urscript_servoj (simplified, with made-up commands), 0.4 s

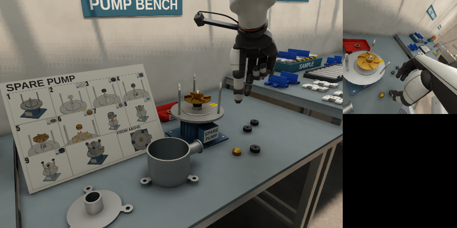R joints -32 8 121 -62 82 104, 479 101 212, 0 -1 -100, 25 -97 1, 46, tips 21 32 177, 33 99 178, 9 100 178, -14 57 94, -30 56 85. Torso joints 542. Base. Camera 215 708 426, 61 -68 -41, -75 -66 -1
servoj([-0.5559, 0.1329, 2.1140, -1.0828, 1.4396, 1.8073])
rq_move(170)
set_thumb([0.021, 0.032, 0.177])
set_index([0.033, 0.099, 0.178])
set_middle([0.009, 0.100, 0.178])
set_ring([-0.014, 0.057, 0.094])
set_little([-0.030, 0.056, 0.085])
set_torso([0.542])
set_base([0.000, 0.000, 0.0000])

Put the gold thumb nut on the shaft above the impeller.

servoj([-0.5620, 0.2415, 2.1716, -1.0597, 1.2896, 1.9863])
rq_move(175)
set_thumb([0.021, 0.034, 0.177])
set_index([0.033, 0.098, 0.178])
set_middle([0.009, 0.099, 0.178])
set_little([-0.030, 0.055, 0.085])
set_base([0.000, 0.000, 0.0001])
